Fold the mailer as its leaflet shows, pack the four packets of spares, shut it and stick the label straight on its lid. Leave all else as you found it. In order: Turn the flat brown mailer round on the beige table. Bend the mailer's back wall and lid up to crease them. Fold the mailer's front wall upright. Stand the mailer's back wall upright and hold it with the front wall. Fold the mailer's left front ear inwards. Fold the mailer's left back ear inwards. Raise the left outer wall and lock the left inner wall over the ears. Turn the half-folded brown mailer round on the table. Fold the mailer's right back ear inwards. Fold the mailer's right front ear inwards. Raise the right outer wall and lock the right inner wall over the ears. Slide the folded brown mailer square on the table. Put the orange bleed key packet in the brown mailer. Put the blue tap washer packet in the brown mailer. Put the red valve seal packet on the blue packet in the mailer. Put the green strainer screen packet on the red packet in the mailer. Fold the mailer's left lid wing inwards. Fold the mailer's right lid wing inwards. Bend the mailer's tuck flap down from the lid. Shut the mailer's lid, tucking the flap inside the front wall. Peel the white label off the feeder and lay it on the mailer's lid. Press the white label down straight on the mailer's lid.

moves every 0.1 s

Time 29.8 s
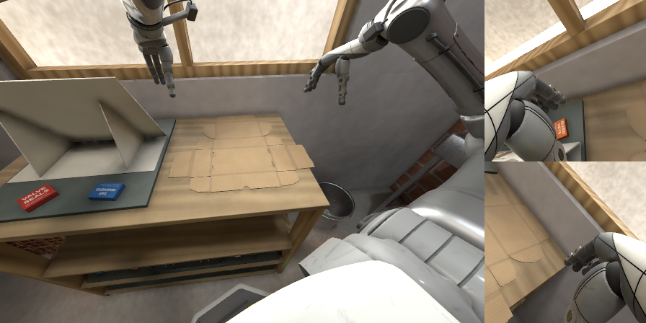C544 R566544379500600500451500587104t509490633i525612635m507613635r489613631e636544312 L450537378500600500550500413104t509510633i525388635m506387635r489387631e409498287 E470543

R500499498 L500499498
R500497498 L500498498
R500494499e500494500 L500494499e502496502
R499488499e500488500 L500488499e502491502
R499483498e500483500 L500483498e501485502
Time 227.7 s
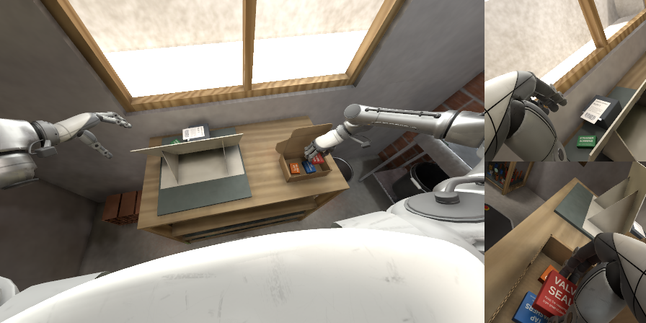C558 R593658359500600500402500481050t513516634i525582635m507583635r489582631e643557302 L400602341524595519472525407100t509507634i525391636m506391635r489390632e349526233 E489558

R499500499t498514498
Rt498514498
Rt498514498
Rt498514498
Rt498514498
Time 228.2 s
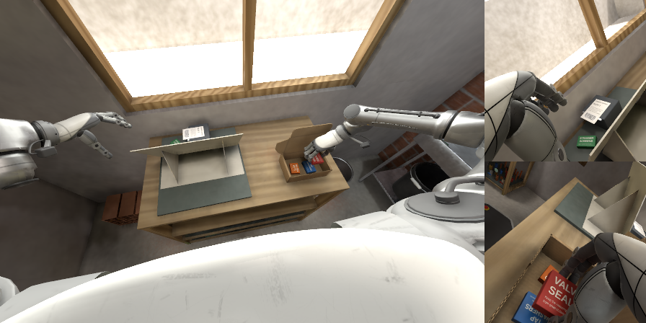C558 R592658359500600500402500481050t513516634i525582635m507583635r489582631e643557302 L400602341524595519472525407100t509507634i525391636m506391635r489390632e349526233 E489558

R501507499t498514498
R501521499t498514498m499496499e493514508
R500532499t498514498
R499536499t498514498
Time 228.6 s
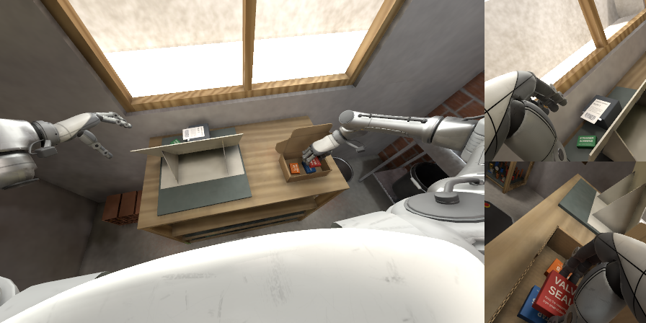C558 R592667359500600500402500481050t513516634i525582635m507583635r489582631e641561304 L400602341524595519473525407100t509507634i525391636m506391635r489390632e349526233 E489558

R500531499t498514498
R500522499t498514498
R500512499t498514498
R500505499t498514498
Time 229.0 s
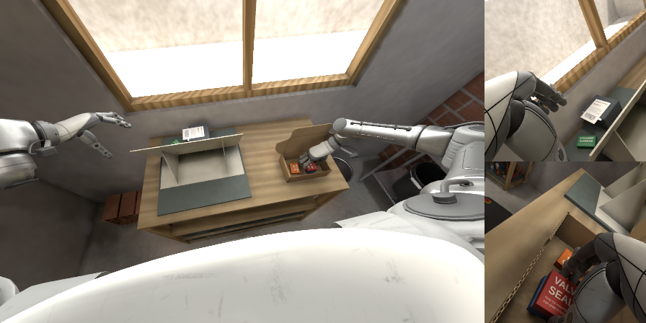C558 R592676359500600500402500481050t513516634i525582635m507583635r489582631e638569305 L400602340524595519472525407100t509507634i525391636m506391635r489390632e349526233 E489558

Rt498514498
Rt498514498
R500499499t498514498
Rt499507500i500496500m500498500r500499500
Rt500499500i500499500m500499500r500499500
Ri500501500m500501500r500501500
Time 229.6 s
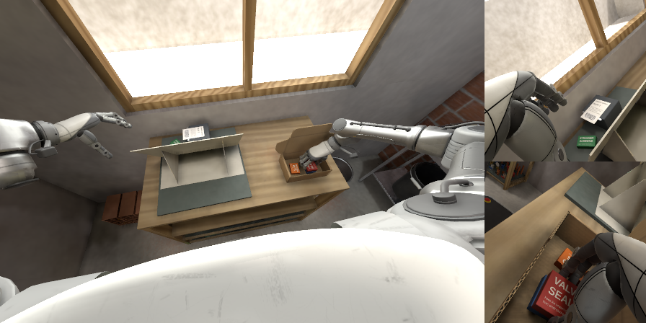C558 R592676359500600500402500481051t513515634i525582636m507583636r489582632e638569305 L400602341524595519472525407100t509507634i525391636m506391635r489390632e349526233 E489558

hold
Rt500501500i500502500m500502500r500502500
Rt500499500r500502500
Rt499496500i500505500m500505500r500505500
Rt499495500i500507500m500507500r500507500
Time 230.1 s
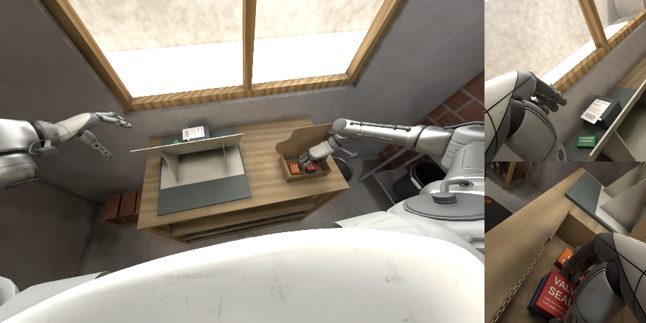C558 R592676359500600500402500481057t512513634i525586636m507586636r489586632e638569305 L400602341524595519472525407100t509507634i525391636m506391635r489390632e349526233 E489558

Rt500497500r500506500
hold
R500496499t500501500
R500489499
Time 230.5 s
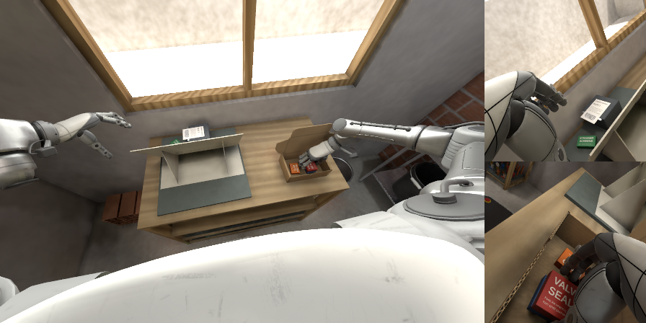C558 R592676359500600500402500481065t512510634i525591636m507591636r489592632e638569305 L400602341524595519472525407100t509507634i525391636m506391635r489390632e349526233 E489558

R500477499
R500464499
R497456497499501501500e509469497
R491454495499503501500
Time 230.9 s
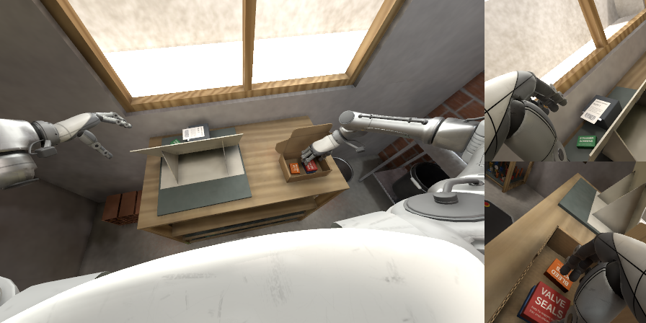C558 R592663359500600500402500482064t512511634i525591636m507591636r489592632e642560303 L400602341524595519472525407100t509507634i525391636m506391635r489390632e349526233 E489558

R484455492498506501500
R476456488497508502500
R472457488496509503500
R472458491496509503500
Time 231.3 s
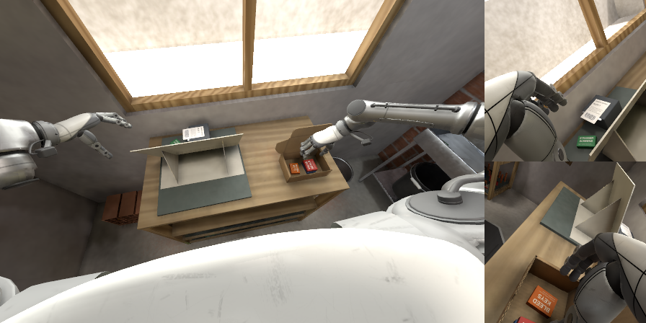C558 R583645355498600497400498492064t512511634i525591636m507592636r489592632e646547299 L400602341524595519472525407100t509507634i525391636m506391635r489390632e349526233 E489558

R473456496497510503500
R473455500497511504500
R473452506496511504500e499479500
R473451510496511504500
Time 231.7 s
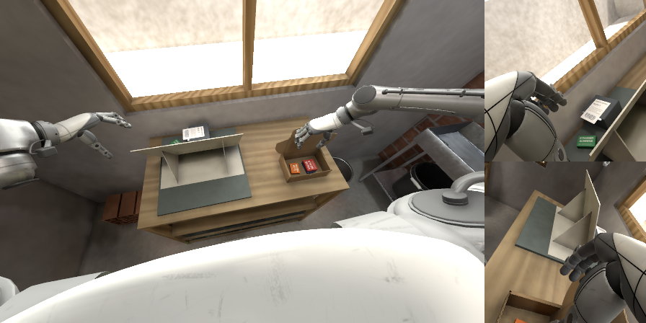C558 R572626355493600493400494508064t512511634i525591636m507592636r489592632e646538298 L400602341524595519472525407100t509507634i525391636m506391635r489390632e349526233 E489558

R474450514496511503500
R475451515496511503500
R476452516496511504500
R476452516497511504500
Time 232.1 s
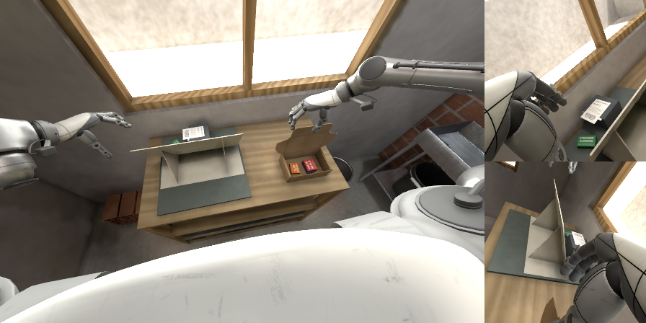C558 R562609361489599490403491522064t512511634i525591636m507592636r489592632e645532299 L400602341524595519472525407100t509507634i525391636m506391635r489390632e349526233 E489558

R476452516497512503500
R476452515497512503500e492487511
R477452515496511504500
R476451516496511504500
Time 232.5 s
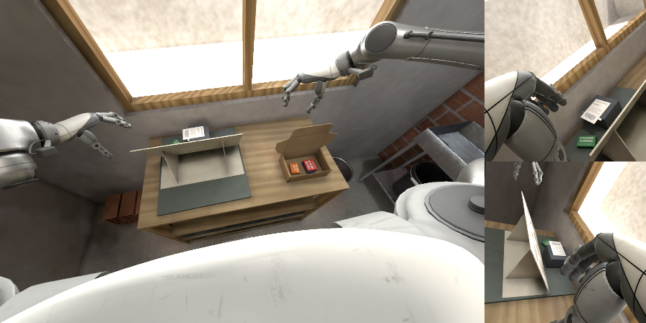C558 R551586368481597487409488540064t512511634i525591636m507592636r489592632e642527303 L400602341524595519473525407100t509507634i525391636m506391635r489390632e349526233 E489558

R477452516497511503500
R477452516497511503500
R482462511498509503500
R491481505
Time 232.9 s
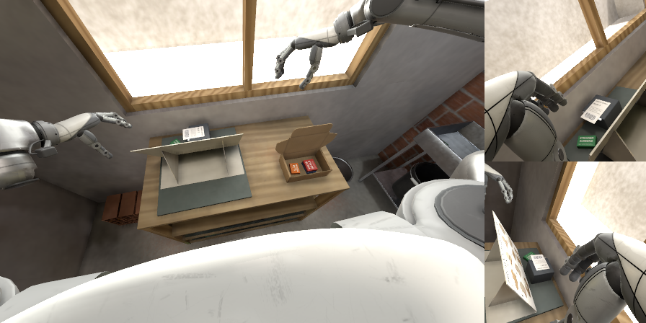C558 R542568375476596485417487553064t512511634i525591636m507592636r489592632e638524308 L400602341524595519473525407100t509507634i525391636m506391635r489390632e350526233 E489558

R498495500500501501500
hold
hold
B499504497
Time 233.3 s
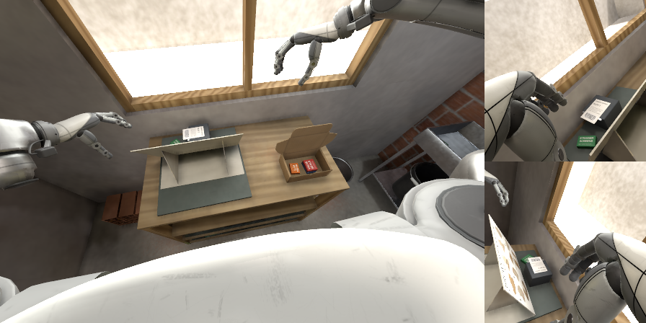C558 R541567375475596485417486554064t512511634i525591636m507592636r489592632e638524309 L400602340524595519472525407100t509507634i525391636m506391635r489390632e349526233 E489558

B498514486
B496529472
B495543459
B494553450
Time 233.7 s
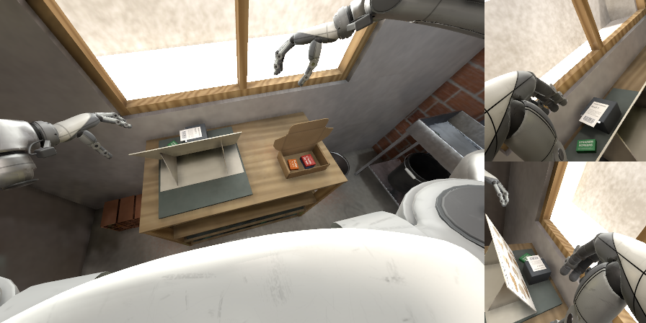C558 R540567375474595485417486554064t512511634i525591636m507592636r489592632e636524308 L399601340524595519472525407100t509507634i525391636m506391635r489390632e347526232 E489558

B494558445
B493557446
B494550452
B495538462
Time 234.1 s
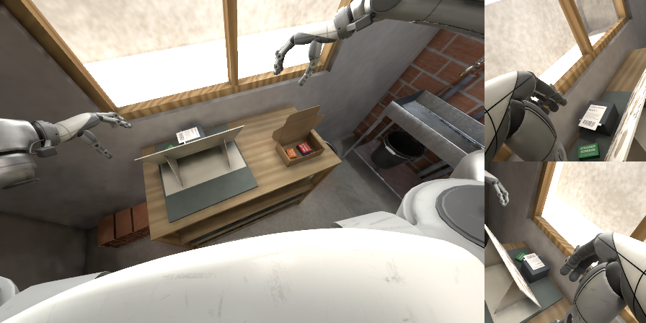C558 R541566376475596486417486554064t512511634i525591636m507592636r489592632e640524310 L400602341524595519473526407100t509507634i525391636m506391635r489390632e351526234 E489558

B497524476
B499510490
hold
hold
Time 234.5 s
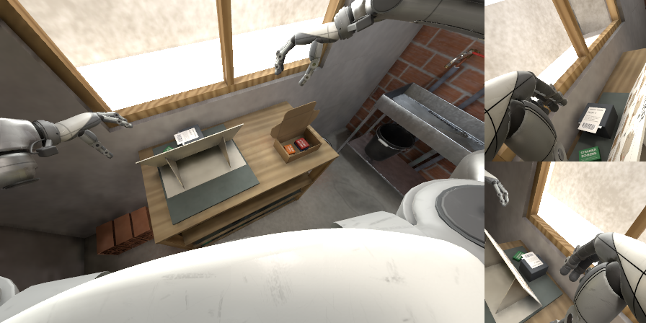C558 R541567376475596486417486554064t512511634i525591636m507592636r489592632e639524309 L400602341524595519472525407100t509507634i525391636m506391635r489390632e350526234 E489558

hold
hold
hold
hold
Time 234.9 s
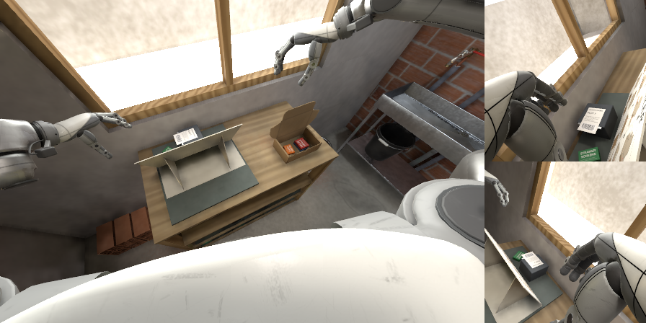C558 R541567375475596485417486554064t512511634i525591636m507592636r489592632e638524309 L400602340524595519472525407100t509507634i525391636m506391635r489390632e349526233 E489558

hold
hold
hold
L501518511498502501500m500501500
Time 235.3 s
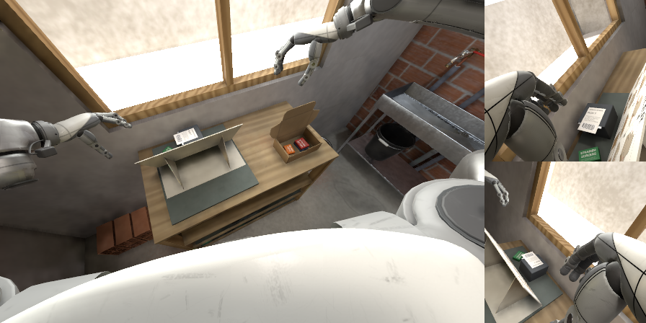C558 R541567375475596485417486554064t512511634i525591636m507592636r489592632e638524309 L400602340524595519472525407100t509507634i525391636m506391635r489390632e349526233 E489558

L500537523497505502500t501497500i500504500m500505500r500503500
L501547530496506502500t501493500i500507500m500508500r500507500
L500547531496506503500t502491500i500509500m500510500r500510500
L500545529496506503500t502490500i500510500m500510501r500510500
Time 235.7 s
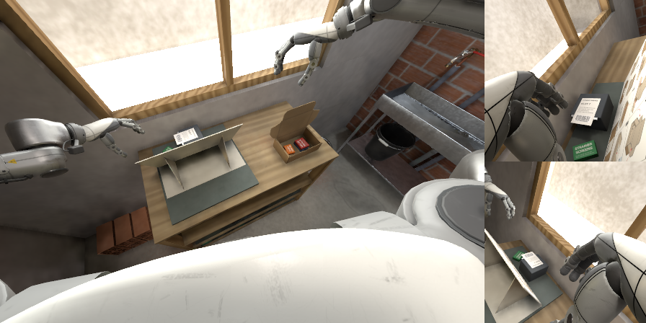C558 R541567376475596485417486554064t512511634i525591636m507592636r489592632e638524309 L400617350523596513466520408088t510502634i525397636m506398635r489396632e350533251 E489558

L501544528496506503500t502490500i500510500m500510500r500510500
L501544528496506503500t502491500i500509500m500505500r500509500
L501546529496506504500t501497500i500503500m500505500r500505500
L500546530496506504500t501497500i500503500r500503500
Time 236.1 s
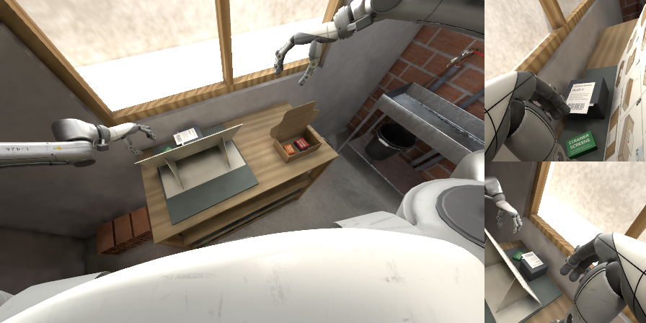C558 R541567375475596486417486554064t512511634i525591636m507592636r489592632e638524308 L400638363520598503456512411064t512489634i525410636m506409635r489409632e358536276 E489558

L500546530496505503500t500493500i500504500m500503500
L500545529496505503500t500501500i500501500m500501500
L500542526497505503500t500498500i500501500m500501500e538532547
L501526516498504502500t500502500i500499500m500499500e525525526
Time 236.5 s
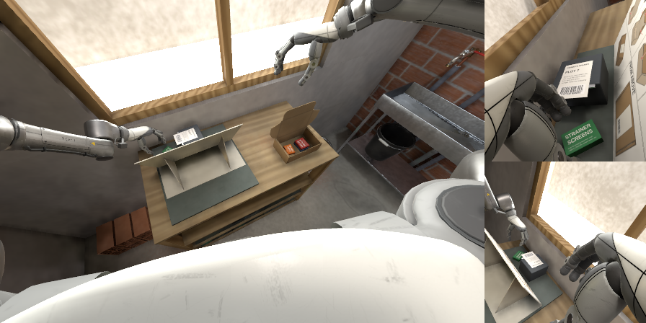C558 R541567375475596485417486554064t512511634i525591636m507592636r489592632e638524308 L399657375517599496448505415060t512487634i525412636m506411635r489410632e373544298 E489558

L500510504e510515510
Le503503502
hold
hold
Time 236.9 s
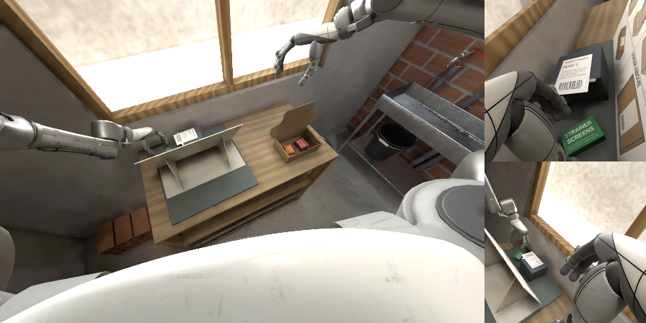C558 R541567375475596486417486554064t512511634i525591636m507592636r489592632e638524308 L400660377516599495447504415061t512488634i525411636m506410635r489410632e376547301 E489558

hold
hold
L500500499
hold
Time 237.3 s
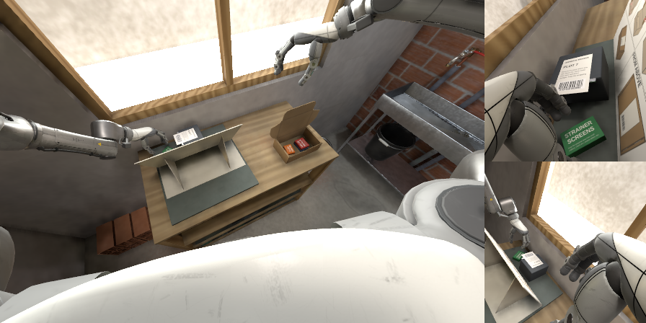C558 R541567375475596485417486554064t512511634i525591636m507592636r489592632e638524308 L399660377516599495447504415061t512488634i525411636m506410635r489410632e375547300 E489558

hold
hold
hold
L502514503500497500500
